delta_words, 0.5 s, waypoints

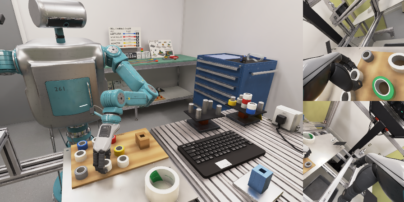R -435 113 399, 0 100 0, 43 0 -90, 96, tips 15 -12 123, 21 106 124, 4 106 125. L -159 418 459, 0 100 0, 9 0 100, 34, tips 15 -22 124, 24 -71 125, 6 -72 125. Camera 453, 0 38 92, 100 0 0

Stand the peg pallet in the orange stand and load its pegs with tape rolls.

R right 0 L right 63 up 63 away 47 tipaway 0 close 15t501487497i499506498m500507498
